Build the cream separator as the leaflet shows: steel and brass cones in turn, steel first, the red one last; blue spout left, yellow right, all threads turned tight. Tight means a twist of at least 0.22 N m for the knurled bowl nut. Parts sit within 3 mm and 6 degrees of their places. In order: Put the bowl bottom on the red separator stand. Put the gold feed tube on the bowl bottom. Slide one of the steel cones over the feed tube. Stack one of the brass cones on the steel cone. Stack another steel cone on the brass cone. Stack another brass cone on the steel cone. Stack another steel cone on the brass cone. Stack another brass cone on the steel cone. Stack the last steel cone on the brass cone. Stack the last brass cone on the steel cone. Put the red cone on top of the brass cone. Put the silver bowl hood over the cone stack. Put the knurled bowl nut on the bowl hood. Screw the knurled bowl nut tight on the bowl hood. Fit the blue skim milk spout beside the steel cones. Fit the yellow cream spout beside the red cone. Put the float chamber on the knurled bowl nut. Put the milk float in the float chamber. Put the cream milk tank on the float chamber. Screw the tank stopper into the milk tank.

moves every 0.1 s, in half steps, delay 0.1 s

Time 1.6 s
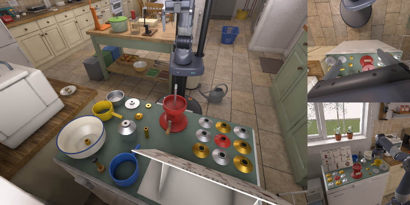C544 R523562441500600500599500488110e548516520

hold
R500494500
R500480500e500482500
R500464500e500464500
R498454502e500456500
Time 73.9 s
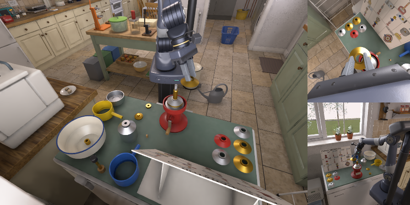C544 R530585369533590471434500425029e510501464

R451514510
R477520506
R492514501
hold
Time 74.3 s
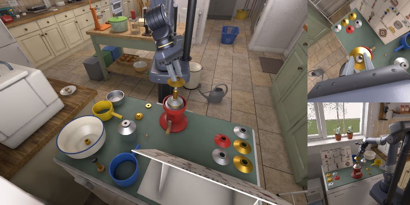C544 R518588371533590471434500425029e508501464

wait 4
R500500500
hold
hold
hold
R500498502
hold
hold
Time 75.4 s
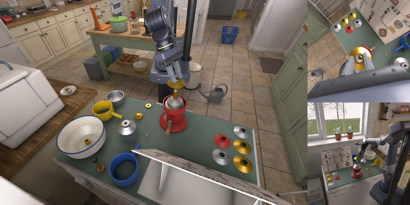C544 R518588371533590471434500425029e508501464

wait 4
R500512500
R500526502
R500542502
R498552502
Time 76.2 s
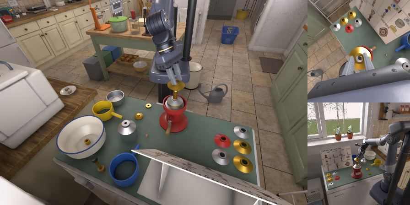C544 R519592371533590471434500425029e508502462

R498544502
R498530502
R500526502
R500530500
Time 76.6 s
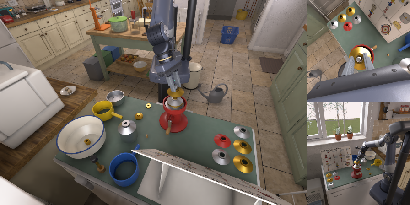C544 R518602371533590471434500425029e508503458

R498540500
R498550502
R498542502
R498526502
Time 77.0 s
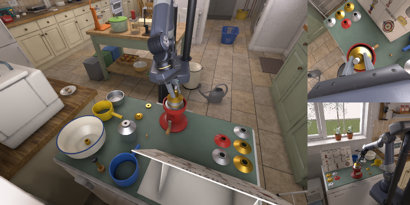C544 R518611370533590471434500425029e507504452

R498512502
hold
hold
R500500502500500500518
hold
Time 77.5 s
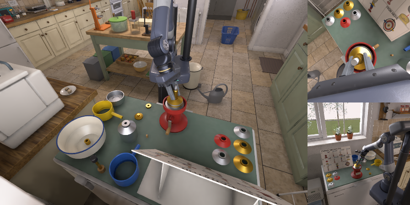C544 R518613370533590471434500425029e507505450

hold
hold
hold
hold
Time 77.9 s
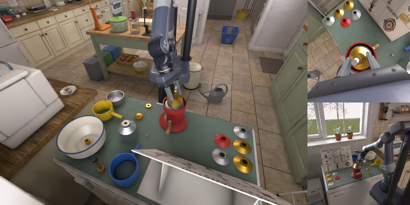C544 R519613371533590471434500425047e507505450

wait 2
R498480500
R498458500
R500434500
R500420500
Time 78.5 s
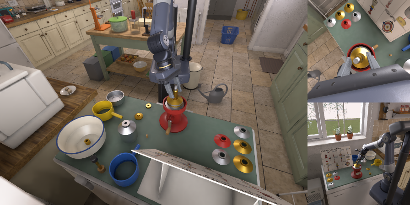C544 R518607371533590471434500425047e507504453

R500424500
R503442495
R517470481
R529498469
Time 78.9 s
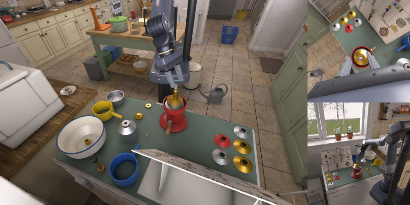C544 R519593369533590471434500425047e508502461

R541528455
R550548445
R553558442
R553560440
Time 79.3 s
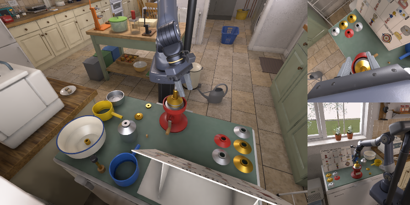C544 R529600359533590472434500425047e510504451

R553560440
R553562442
R555564440
R553562440
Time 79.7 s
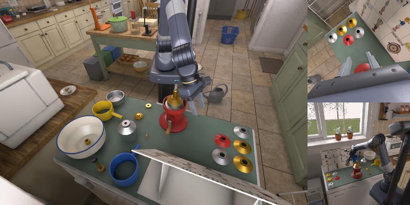C544 R542614346533590472434500425047e514512434

R555562440
R553560442
R553562442
R553560442
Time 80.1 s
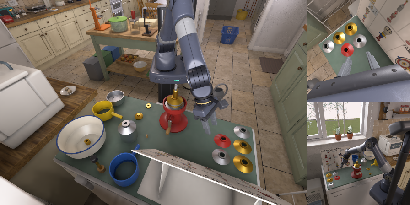C544 R554628333533590472434500425047e521524418

R550556445
R544552450
R534540462
R522526476
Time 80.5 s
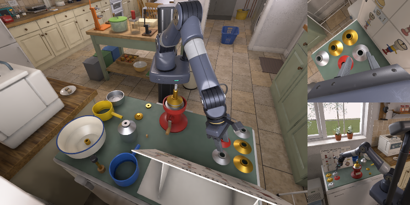C544 R565640321533590472434501425047e528539406

R508510488
hold
hold
R498496502
hold
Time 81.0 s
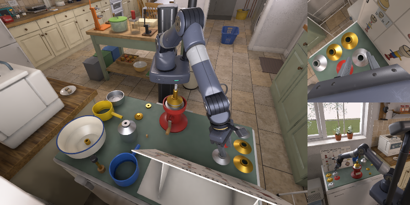C544 R568643318533590471434500425047e530544403

hold
hold
R499496504
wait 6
R498514502
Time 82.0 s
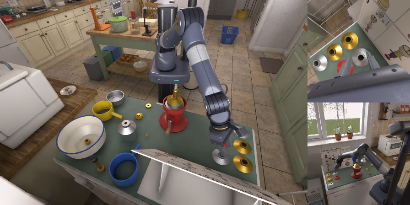C544 R568642318533590471434500425047e530543403

R498530500500500500495
R498538500
R498536502498500500495
R498530502
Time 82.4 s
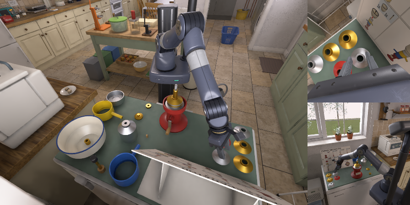C544 R568649318533590471434500425039e530547402

R498520502
R498510502
hold
R498498502
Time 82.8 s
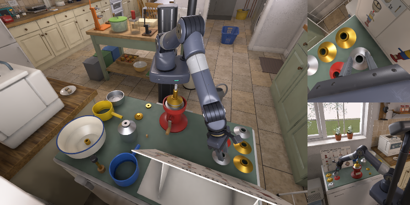C544 R568653318533590471434500425040e530550400

R498498502500500500460
hold
R498498502
hold
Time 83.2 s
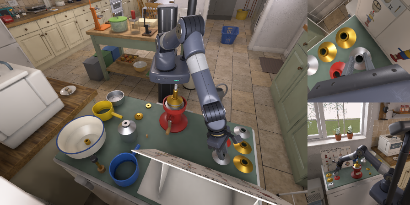C544 R567653318533590471434500425030e530549400

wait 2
R498478502
R495456505
R488428512
R480414524
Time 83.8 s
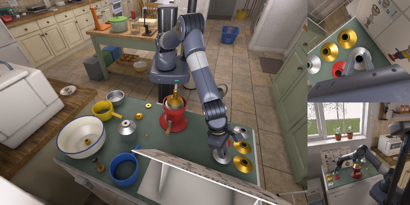C544 R567649318533590471434500425029e530547402

R471406533
R464406539
R461410543
R457412548
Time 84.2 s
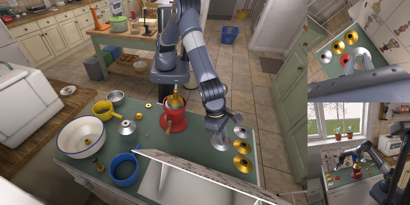C544 R561630325533590471434499425029e525532411

R455414548
R455416548
R456416550
R454418552
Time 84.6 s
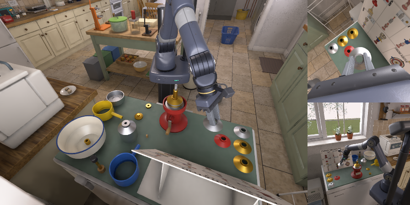C544 R552611335533590471434499425029e519518425

R450420555
R449426557
R444434562
R440444567502500500500
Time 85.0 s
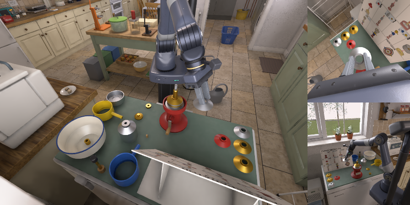C544 R542596345533590470434499425029e514508441

R435464572
R431482574
R437494570
R447502560
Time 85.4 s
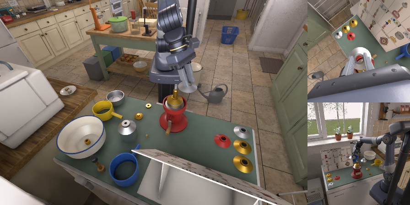C544 R529586360533590471434500425029e509503457

R464512541
R481520519
R493514505
hold
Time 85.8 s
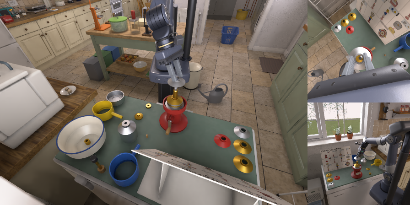C544 R519588371533590471434500425029e508501464

hold
hold
hold
R500500500
hold
R500500500
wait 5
R498512502
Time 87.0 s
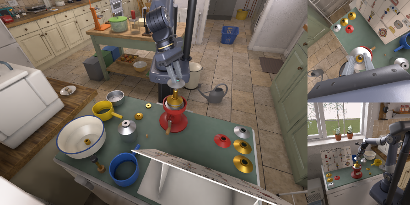C544 R519589370533590471434500425029e508501463

R500526502
R500542502
R498550502
R498542502
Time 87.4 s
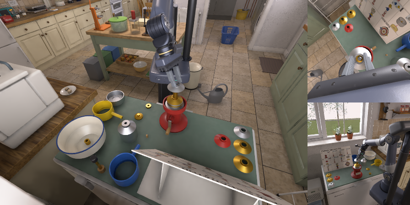C544 R519596370533590471434500425029e508502461

R498528502
R500522502
R500526502
R498536502
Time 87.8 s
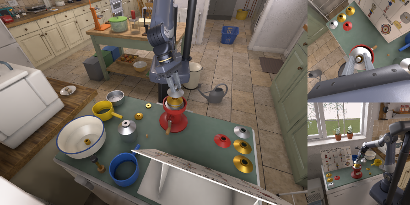C544 R519603370533590471434500425029e508503457

R498542502
R498534502
R498522500
R500510500
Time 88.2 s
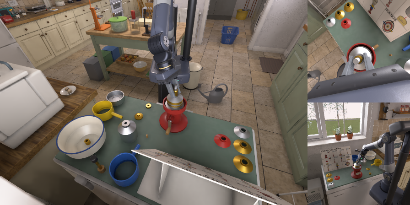C544 R519611370533590471434500425029e507504452

R500502502
hold
hold
R498500502500500500518
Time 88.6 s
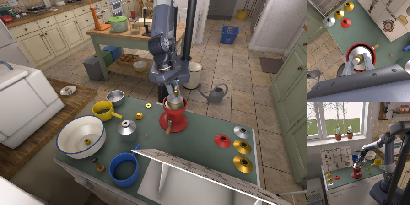C544 R519611370533590471434500425029e507504451

hold
hold
R500500500
hold
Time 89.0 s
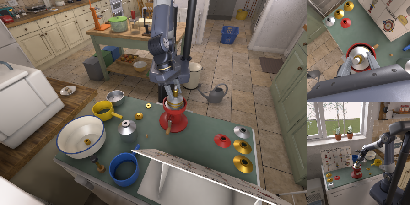C544 R519611371533590471434500425047e507504451

hold
hold
R498480502
R500458500
R500434500
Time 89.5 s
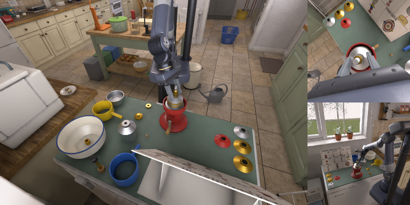C544 R519610370533590471434500425047e507504452

R500424500
R502430500
R509448494
R528476485
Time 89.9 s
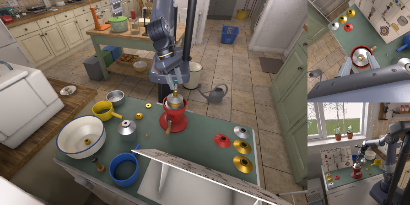C544 R519595370532590471434500425047e508502461

R548504474
R563530465
R572544459
R575550461
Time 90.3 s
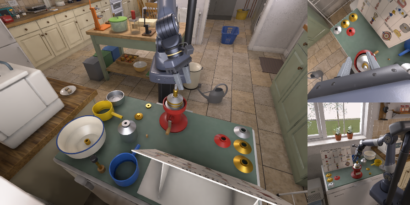C544 R529595365532590471434500425047e510503456

R577554461
R575554461
R575554461
R572554459
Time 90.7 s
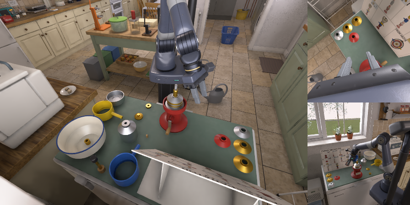C544 R546607356532590472434500425047e516508443

R572552459
R575552461
R575554461
R573554461
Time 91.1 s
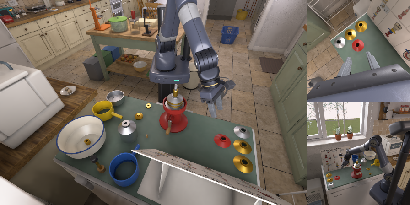C544 R563619347532590472434500425047e524516429

R572552459
R574552459
R573550461
R569550464
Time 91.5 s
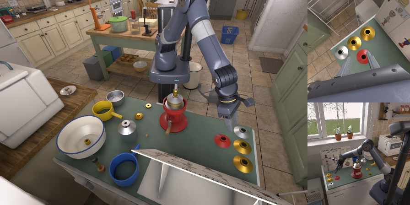C544 R580631339532590472434500425047e535528418

R561544467
R549532476
R530520485
R513510494
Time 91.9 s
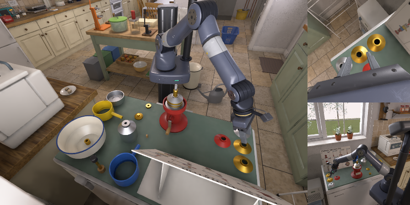C544 R593641332532590472434500425047e543541410

hold
R498496500
hold
hold
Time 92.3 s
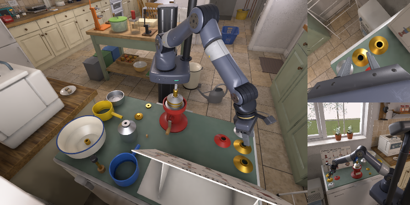C544 R596643330533590471434500425047e544543409

R498498502
hold
hold
hold
hold
R496496503
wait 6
R501514504
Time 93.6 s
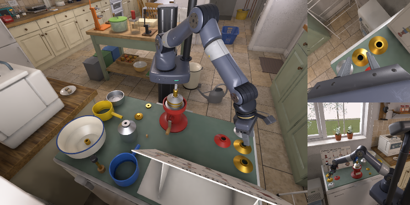C544 R596642330533590471434500425047e544543410

R501530504500500500495
R500538502
R500536502498500498495
R498530502
